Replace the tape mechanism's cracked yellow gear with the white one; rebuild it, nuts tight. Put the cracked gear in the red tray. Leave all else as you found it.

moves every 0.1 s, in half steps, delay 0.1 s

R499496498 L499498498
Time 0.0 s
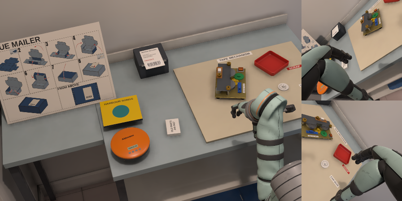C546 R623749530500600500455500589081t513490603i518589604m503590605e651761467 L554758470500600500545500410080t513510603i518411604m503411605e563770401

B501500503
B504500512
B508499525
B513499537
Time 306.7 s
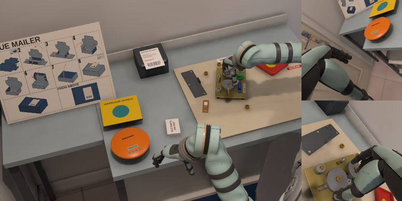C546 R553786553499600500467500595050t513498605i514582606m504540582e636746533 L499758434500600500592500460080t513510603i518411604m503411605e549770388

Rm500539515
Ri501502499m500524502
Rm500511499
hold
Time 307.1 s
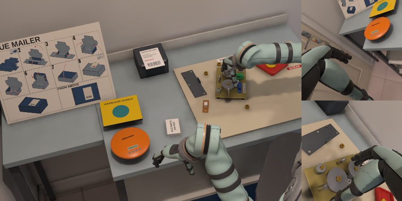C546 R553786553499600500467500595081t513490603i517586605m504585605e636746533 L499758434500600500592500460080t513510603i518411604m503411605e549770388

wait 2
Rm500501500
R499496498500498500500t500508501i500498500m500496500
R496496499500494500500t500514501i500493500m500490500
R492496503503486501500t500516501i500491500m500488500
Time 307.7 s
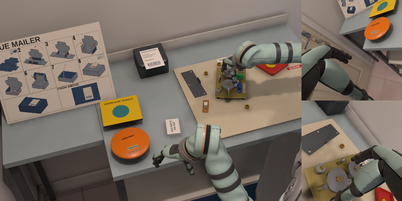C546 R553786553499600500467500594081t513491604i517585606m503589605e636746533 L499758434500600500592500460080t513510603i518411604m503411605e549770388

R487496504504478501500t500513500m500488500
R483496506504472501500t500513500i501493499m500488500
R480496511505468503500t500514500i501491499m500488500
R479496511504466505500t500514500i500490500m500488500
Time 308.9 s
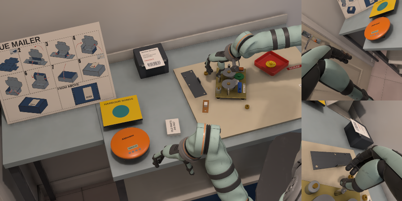C546 R539786560491599505415490552017t513525604i518554605m504554605e636731542 L499758434500600500592500460080t513510603i518411604m503411605e549770387

R479500511502466506500t501506498i500495499m500498499
R478502510502464506500t500499500i500500501m500499500
R480504509502464506500i500501501
R480504511502464506500
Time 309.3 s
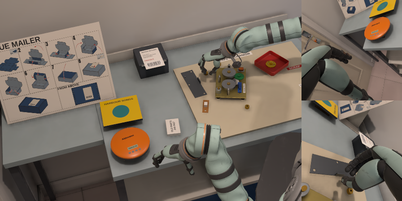C546 R534788562486599503405486527009t513529603i518550605m504552604e631725546 L499758434500600500592500460080t513510603i518411604m503411605e549770387

R481506513502466506500
R480510511502466506500
R484514508500464506500
R487516504500464506500
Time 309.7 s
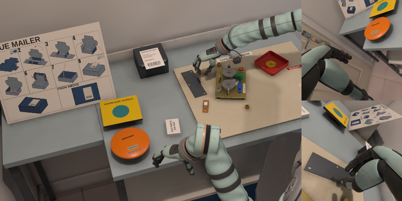C546 R529790566482598500402482501014t513526604i518552606m504552605e624723548 L499758434500600500592500460080t513510603i518411604m503411605e550770387

R492516501500468506500
R496514499499472504500
R497512499501478502500
R499506498501486502500
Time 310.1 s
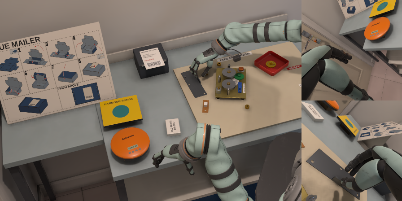C546 R527794567478597494405478477014t513526604i518552606m504552605e618734544 L499758434500600500592500460080t513510603i518411604m503411605e550770387

R501500497
hold
hold
R501508497502498499500
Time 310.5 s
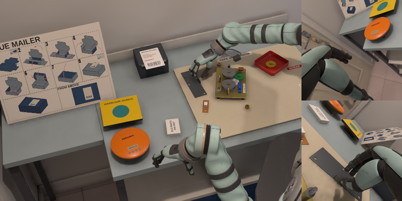C546 R526796567478597493407477471014t513526604i518552606m504552605e616736543 L499758434500600500592500460080t513510603i518411604m503411605e550770387

R503518497
R501518497
R501514497
hold
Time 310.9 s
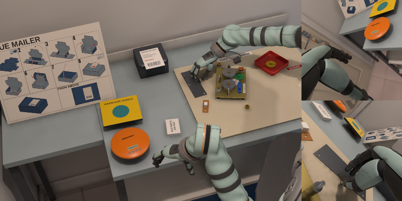C546 R527799567478597493407477470014t513526604i518552606m504552605e615738542 L499758434500600500592500460080t513510603i518411604m503411605e550770387

R501498497
hold
hold
R501496497500498500500
Re496522487
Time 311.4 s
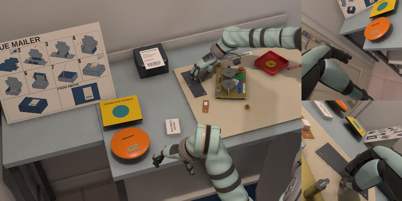C546 R527800567478597493407477470014t513526604i518552606m504552605e614738542 L499758434500600500592500460080t513510603i518411604m503411605e550770387

Re494538477
Re493540473
Re488538470
Re484536470
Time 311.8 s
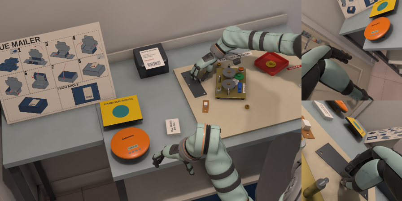C546 R527800567478597493408477469014t513526604i518552606m504552605e613745538 L499758434500600500592500460080t513510603i518411604m503411605e550770388

hold
Re493510492
hold
hold
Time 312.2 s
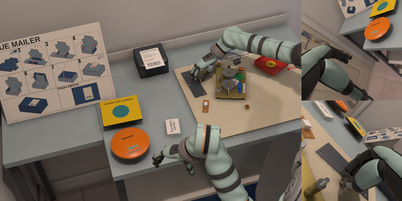C546 R527800567478597493408477469014t513526604i518552606m504552605e611750533 L499758434500600500592500460080t513510603i518411604m503411605e550770388

hold
Rt500504500i500494500m500495500
hold
Rt500504500i500494499m500495500
Rt500504500i500493499m500495500
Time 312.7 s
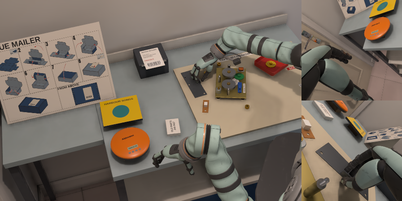C546 R527800567478597493408477469008t513528604i518549606m504549605e611750533 L499758434500600500592500460080t513510603i518411604m503411605e550770388

Rt500504500m500495500
Rt500504500i499500500m500495500
Rt500501500i500499500m500499500
Rt501513495i499490496m500496497
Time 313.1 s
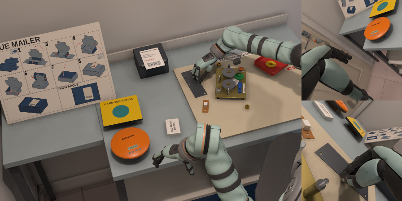C546 R527800567478597493408477469001t513531605i518545606m504544606e611750533 L499758434500600500592500460080t513510603i518411604m503411605e550770388

Rt503526487i498481490m500492494
Rt505533480i498476486m501488492
hold
Rm502488494
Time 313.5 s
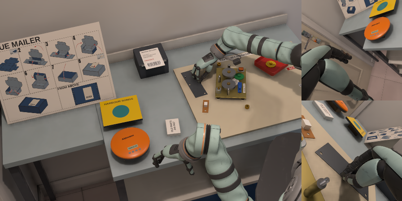C546 R527800567478597493408477469000t513534604i518543605m502544604e611750533 L499758434500600500592500460080t513510603i518411604m503411605e550770388

Ri498476486
hold
R501492497
R501486497
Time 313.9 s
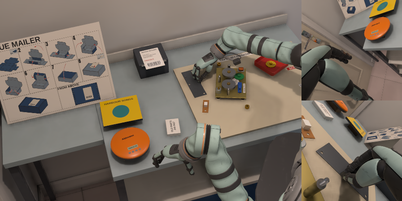C546 R527800567478597493408477469000t513535603i518544605m504544605e611750533 L499758434500600500592500460080t513510603i518411604m503411605e550770388

R501478497500504500500
R501468497500508500500
R508456497500512500500
R515442495500518500500
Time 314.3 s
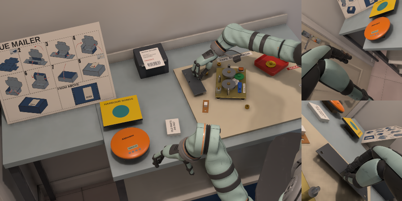C546 R527795567478597494406478473000t513535603i518544605m505544605e614749534 L499758434500600500592500460080t513510603i518411604m503411605e550770388

R532434489500522500500t504530482m500487492
R558436483501526502500
R577450478501530502500
R589474476498530501500e607488473
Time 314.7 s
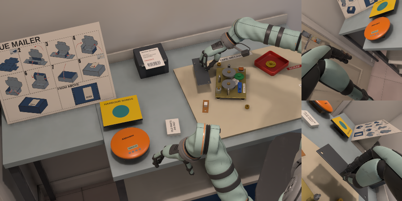C546 R536783565477597499403477491000t513535603i518544605m503544605e629745536 L499758434500600500592500460080t513510603i518411604m503411605e550770388

R587496477498528501500
R573506480500524500500
R550514485500516500500
R527520491500510500500
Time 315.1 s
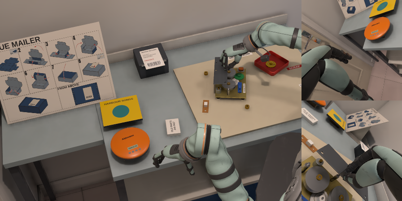C546 R553782560477597503403477510000t513535603i518544605m503544605e650744528 L499758434500600500592500460080t513510603i518411604m503411605e550770388

R513516496500506500500
hold
R501498497
hold
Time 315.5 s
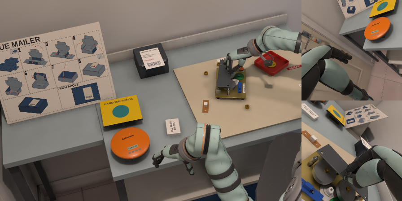C546 R555786560477597504404477514000t513535603i518544605m503544605e653745525 L499758434500600500592500460080t513510603i518411604m503411605e549770388

hold
R501500497502496506500
R503504497503492509500
R503506497502492512500t503529482i498475485
R503506497502494512500
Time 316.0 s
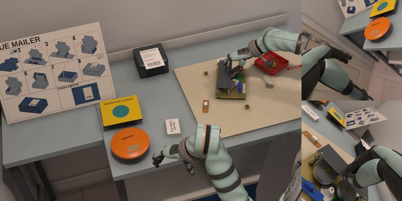C546 R556786560474596504404474511000t513535603i518544605m503544605e654746524 L499758434500600500592500460080t513510603i518411604m503411605e549770388

R501502497503496508500
R501498497
hold
hold
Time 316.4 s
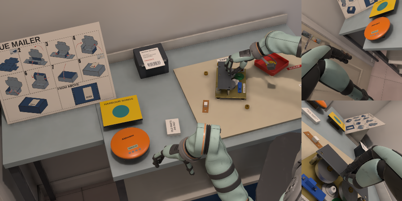C546 R556788560468595504405468508000t512535603i517544605m502544605e654748522 L499758434500600500592500460080t513510603i518411604m503411605e549770388

R501494497501504502500
R501494496499506503500
hold
hold
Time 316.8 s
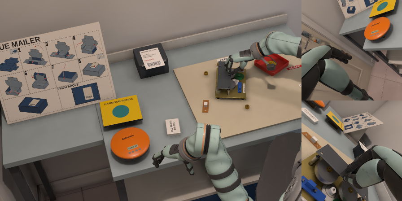C546 R556788560468595504406467510000t512535603i517544605m502544605e654748521 L499758434500600500592500460080t513510603i518411604m503411605e549770388

hold
R499498498
R500500500
R502502499
R501502497
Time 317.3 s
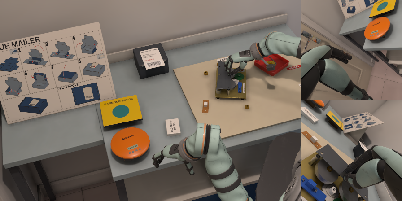C546 R555788560468595504406467510000t512535603i517544605m502544605e654748521 L499758434500600500592500460080t513510603i518411604m503411605e549770388

R501500496
R501498497
hold
Rt503529484i498475485m502487492
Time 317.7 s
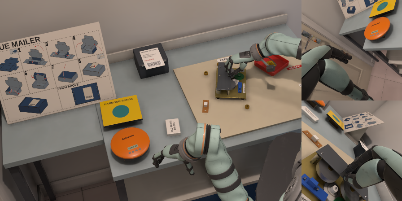C546 R556789560468595504406467510000t512535603i517544605m502544605e654749521 L499758434500600500592500460080t513510603i518411604m503411605e549770388

hold
R501498496
R501500497
R499500498
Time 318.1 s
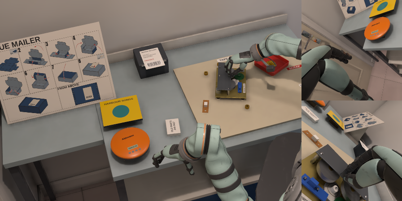C546 R556790560468595504406467510000t512534603i517543605m503543605e654749521 L499758434500600500592500460080t513510603i518411604m503411605e549770388

R499500498
R501500497
hold
hold
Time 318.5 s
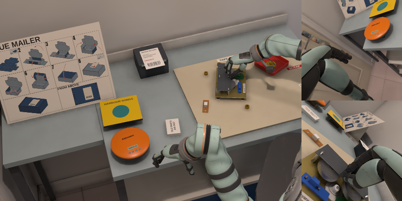C546 R555790560468595504406467510000t512534603i517543605m503543605e653749520 L499758434500600500592500460080t513510603i518411604m503411605e549770388

R501496497
hold
Rt501516493i499487494m501493496
Rt500499500i500499500m500499500
Ri500501500m500501500
Rt500499500i500501500m500502500
Rt500499499i500502499m500502499
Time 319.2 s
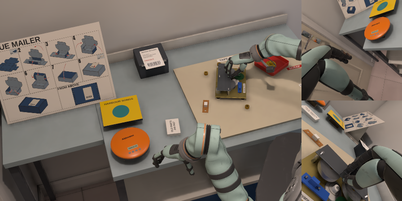C546 R555790560468595504406467510001t512532604i517545606m503545606e653749520 L499758434500600500592500460080t513510603i518411604m503411605e549770388

Rt500498500i500502500m500503500
Rt500493500i500508499m500507500
hold
Rt500497501i500505500
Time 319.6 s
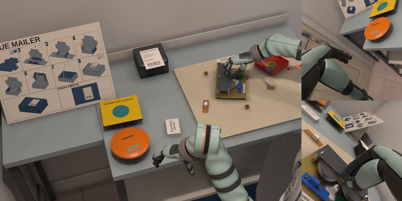C546 R555790560468595504406467510009t512528604i517549605m503550605e653749520 L499758434500600500592500460080t513510603i518411604m503411605e549770388

hold
R501492497
R501486497
R501478497
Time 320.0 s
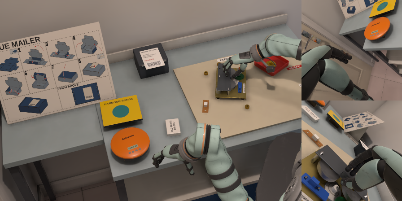C546 R556790560468595504406467510014t512526605i517553605m503553605e654749520 L499758434500600500592500460080t513510603i518411604m503411605e549770388

R499470498
R499474498
R501484497
hold
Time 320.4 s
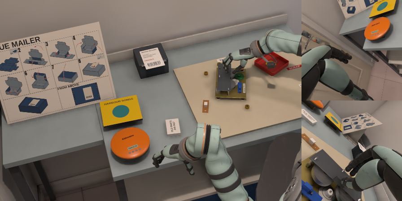C546 R555785560468595504406467510014t512526605i517553605m503553605e655747522 L499758434500600500592500460080t513510603i518411604m503411605e549770388

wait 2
Rt500499500i500502500m500499500
Rt500491501i500511502m501494495
Rt500478502i498524502m501485480
Rt500469500i496531499m502484465
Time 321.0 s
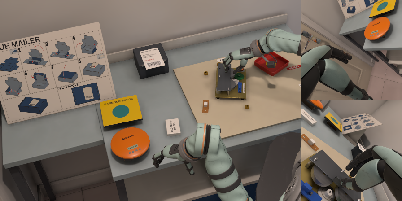C546 R555785560468595504406467510019t512522605i517559607m504549602e655747522 L499758434500600500592500460080t513510603i518411604m503411605e549770388

Rt501471497i496525496m501491465
Ri498514496m501500480
Ri499505498m501500492
Rm500500496
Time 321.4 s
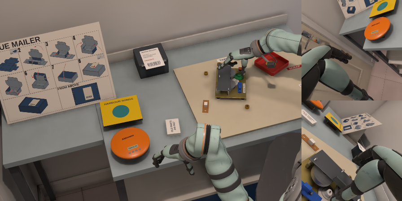C546 R555785560468595504406467510057t513491604i513585605m505537566e655747522 L499758434500600500592500460080t513510603i518411604m503411605e549770388

hold
hold
hold
R492496488501500497500t500507501i500498500
R480496477500500494500t500513501i500492500
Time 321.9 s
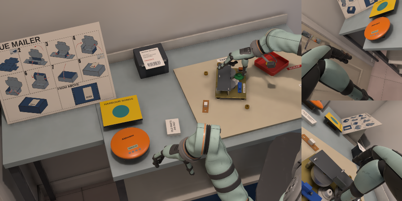C546 R555785560468595504406467510059t513489603i513585605m505536562e655747522 L499758434500600500592500460080t513510603i518411604m503411605e549770388

R465496465499500490500t500516501i500489500e475510508
R453496453499502485500t500514500e461518509
R443496443498502482500t499513500i499492499e449520513
R437496437498502482500t499514500i499489500e436522515
